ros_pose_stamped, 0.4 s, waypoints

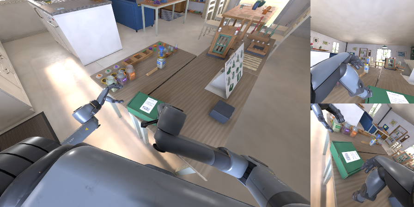R 369 66 1011, 0 0 -100, 95 32 0, 73, tips 17 2 123, 28 91 125, 6 91 125, -17 91 121. L 459 352 1007, 62 -63 -47, -77 -36 -53, 73, tips 16 -2 124, 28 -91 125, 6 -92 125, -17 -91 121. Base. Head 18 54. Camera 119 20 1483, 56 18 -81, 30 -95 0
right_pose: {position: {x: 0.3690, y: 0.0656, z: 1.0108}, orientation: {x: 0.582, y: 0.813, z: -0.001, w: 0.002}}
right_gripper: {position: 0.0726}
right_thumb: {thumb_x: 0.0166, thumb_y: 0.0023, thumb_z: 0.1232}
right_index: {index_x: 0.0276, index_y: 0.0914, index_z: 0.1250}
right_middle: {middle_x: 0.0056, middle_y: 0.0914, middle_z: 0.1245}
right_ring: {ring_x: -0.0165, ring_y: 0.0910, ring_z: 0.1212}
left_pose: {position: {x: 0.4591, y: 0.3523, z: 1.0065}, orientation: {x: 0.646, y: -0.565, z: 0.512, w: 0.040}}
left_gripper: {position: 0.0726}
left_thumb: {thumb_x: 0.0164, thumb_y: -0.0020, thumb_z: 0.1236}
left_index: {index_x: 0.0276, index_y: -0.0906, index_z: 0.1249}
left_middle: {middle_x: 0.0056, middle_y: -0.0916, middle_z: 0.1247}
left_ring: {ring_x: -0.0166, ring_y: -0.0912, ring_z: 0.1209}
base: {forward: 0.0000, left: 0.0000, turn_left: 0.000}
head: {pan: 0.308, tilt: 0.937}

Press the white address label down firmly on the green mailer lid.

right_pose: {position: {x: 0.4039, y: 0.1582, z: 0.9564}, orientation: {x: 0.638, y: 0.770, z: 0.002, w: 0.002}}
right_gripper: {position: 0.0724}
right_thumb: {thumb_x: 0.0166, thumb_y: 0.0030, thumb_z: 0.1232}
right_index: {index_x: 0.0273, index_y: 0.0917, index_z: 0.1250}
right_middle: {middle_x: 0.0056, middle_y: 0.0916, middle_z: 0.1245}
right_ring: {ring_x: -0.0162, ring_y: 0.0913, ring_z: 0.1212}
left_pose: {position: {x: 0.4598, y: 0.3538, z: 1.0054}, orientation: {x: 0.646, y: -0.564, z: 0.513, w: 0.040}}
left_gripper: {position: 0.0724}
left_thumb: {thumb_x: 0.0158, thumb_y: -0.0019, thumb_z: 0.1237}
left_index: {index_x: 0.0279, index_y: -0.0908, index_z: 0.1249}
left_middle: {middle_x: 0.0056, middle_y: -0.0910, middle_z: 0.1247}
left_ring: {ring_x: -0.0170, ring_y: -0.0910, ring_z: 0.1209}
